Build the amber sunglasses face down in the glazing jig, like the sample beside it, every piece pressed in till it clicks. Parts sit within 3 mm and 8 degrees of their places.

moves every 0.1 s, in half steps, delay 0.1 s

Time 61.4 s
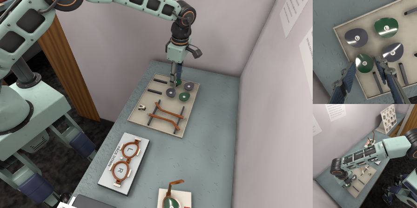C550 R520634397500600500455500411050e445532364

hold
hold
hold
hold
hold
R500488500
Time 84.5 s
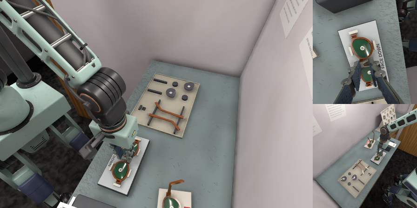C550 R475628305500600501405500531021e415501334

R502504500
R502508500500498502500
R502508500
R500506500
R498506500
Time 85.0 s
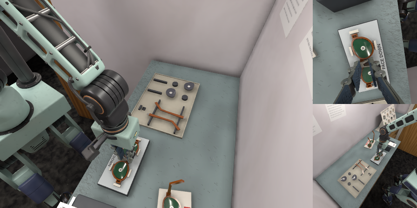C550 R475629305499600501405499531021e416502334

R498508500
R500506500
R502504502
R500502502
R500502500
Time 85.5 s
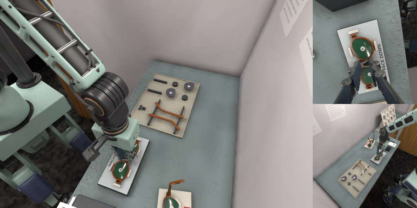C550 R475631305499600501405499531021e417502334

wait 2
R500508500
R500512500
R500516500
R500522500
R500524500
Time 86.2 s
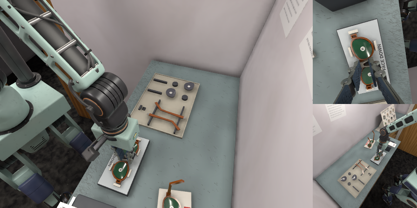C550 R475631305500600501405499531021e417502334

R500528500
hold
hold
hold
R500512500
